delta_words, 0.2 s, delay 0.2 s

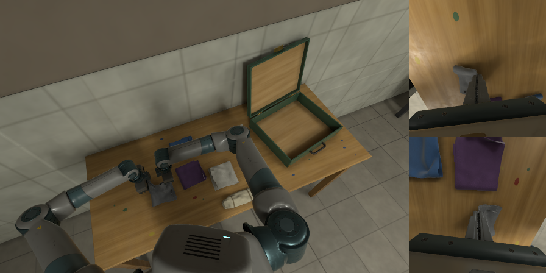R -244 1097 421, -11 99 -4, 36 0 -93, 4. L -322 1095 390, 15 99 5, -36 1 93, 4. Base. Camera 1168, -3 84 54, 100 4 0

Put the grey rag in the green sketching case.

R right 1 up 15 near 3 tipaway 1 ccw 1 tipleft 1 open 1 L right 1 up 15 near 3 ccw 1 open 1 B500500500
